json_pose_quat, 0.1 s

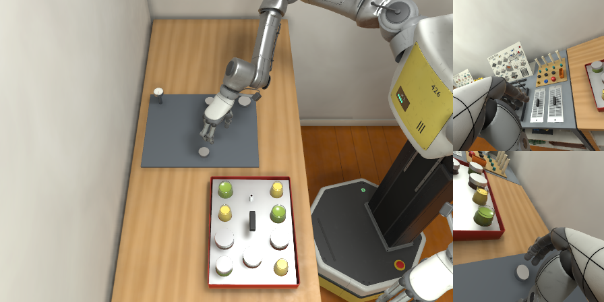R 632 -236 104, 0 0 -100, 87 49 0, 67, tips 12 9 134, 26 92 136, 6 92 136, -11 43 71. L 384 448 362, 0 0 -100, -95 -30 0, 104, tips 9 10 133, 25 -112 135, 6 -113 135, -11 -113 131. Base. Camera 809 595 1268, -13 -54 -83, -97 24 0
{"right": {"position": [0.632, -0.236, 0.104], "rotation": [0.000, 0.504, 0.864, 0.002], "gripper": 0.067, "thumb": [0.012, 0.009, 0.134], "index": [0.026, 0.092, 0.136], "middle": [0.006, 0.092, 0.136], "ring": [-0.011, 0.043, 0.071]}, "left": {"position": [0.384, 0.448, 0.362], "rotation": [0.002, 0.805, -0.593, 0.001], "gripper": 0.104, "thumb": [0.009, 0.010, 0.133], "index": [0.025, -0.112, 0.135], "middle": [0.006, -0.113, 0.135], "ring": [-0.011, -0.113, 0.131]}, "base": [0.000, 0.000, 0.000]}

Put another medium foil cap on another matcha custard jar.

{"right": {"position": [0.621, -0.291, 0.096], "rotation": [-0.001, 0.519, 0.855, -0.001], "index": [0.025, 0.092, 0.136], "ring": [-0.011, 0.044, 0.071]}, "left": {"rotation": [0.002, 0.805, -0.593, 0.000]}}
